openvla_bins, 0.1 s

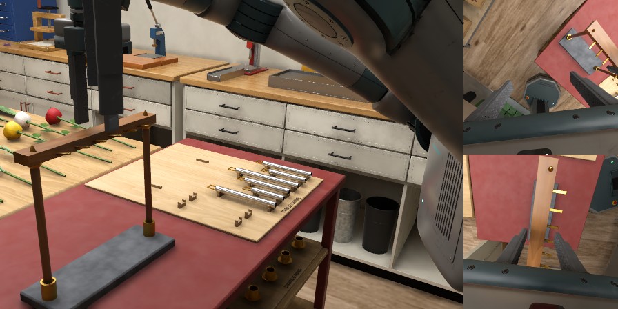R -234 -60 840, -5 94 34, 85 21 -47, 60. L -151 -78 570, -4 93 35, -35 -35 87, 128. Base. Camera 550, 5 -94 -35

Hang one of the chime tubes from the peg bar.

139 123 130 126 118 126 120 128 128 128 128 128 128 255 128 128 128
